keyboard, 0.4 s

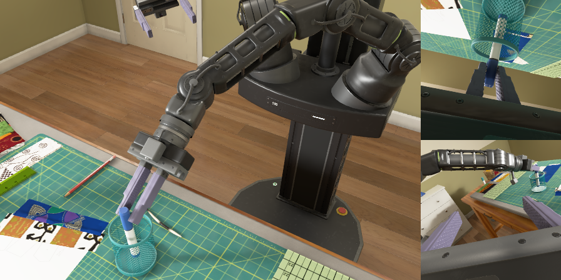R -101 397 987, 39 22 -89, -92 18 -36, 110. L -144 546 475, -45 56 -69, 84 0 -54, 19. Camera 683, 0 62 78, 100 0 0

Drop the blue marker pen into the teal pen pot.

L> f6 w1 z23
